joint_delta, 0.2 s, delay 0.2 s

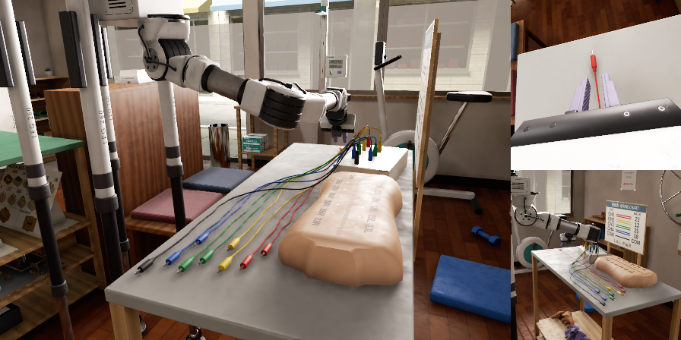R joints 15 73 -95 101 -104 45 -6, 629 457 838, -2 70 -72, 100 2 0, 22. Torso joints 647. Base. Camera 847 -860 1130, -37 88 -30, 92 38 -3

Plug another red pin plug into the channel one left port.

R512473491503483467497500 B500500500
